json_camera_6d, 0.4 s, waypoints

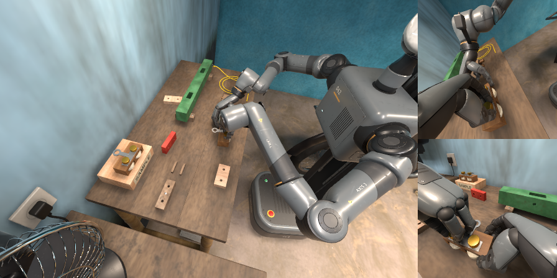R 72 -68 886, 5 96 29, -100 2 9, 43, tips 16 17 123, 26 76 125, 6 76 124, -14 43 56. L 80 -24 817, -6 63 78, 1 78 -63, 17, tips 18 -31 124, 25 -62 124, 6 -65 124, -13 -41 64. Base. Camera 674, 6 -62 -78
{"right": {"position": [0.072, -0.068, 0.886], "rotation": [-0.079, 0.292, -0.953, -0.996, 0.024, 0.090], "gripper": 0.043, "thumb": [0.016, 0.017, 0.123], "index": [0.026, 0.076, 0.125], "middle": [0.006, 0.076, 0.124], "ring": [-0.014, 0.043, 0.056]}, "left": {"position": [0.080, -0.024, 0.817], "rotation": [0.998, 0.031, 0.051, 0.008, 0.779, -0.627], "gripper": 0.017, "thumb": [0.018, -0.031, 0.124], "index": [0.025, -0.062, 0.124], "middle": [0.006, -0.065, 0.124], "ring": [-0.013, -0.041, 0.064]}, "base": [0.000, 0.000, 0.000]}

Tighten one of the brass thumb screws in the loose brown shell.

{"right": {"position": [0.073, -0.068, 0.887], "rotation": [-0.078, 0.292, -0.953, -0.996, 0.028, 0.090], "gripper": 0.028, "thumb": [0.018, 0.041, 0.119], "index": [0.026, 0.066, 0.123], "middle": [0.005, 0.063, 0.121], "ring": [-0.013, 0.043, 0.056]}, "left": {"position": [0.079, -0.025, 0.818], "rotation": [0.858, -0.369, 0.357, 0.510, 0.690, -0.514], "gripper": 0.023, "thumb": [0.018, -0.029, 0.123], "index": [0.025, -0.066, 0.124], "middle": [0.006, -0.069, 0.124], "ring": [-0.013, -0.041, 0.065]}, "base": [0.000, 0.000, -0.001]}
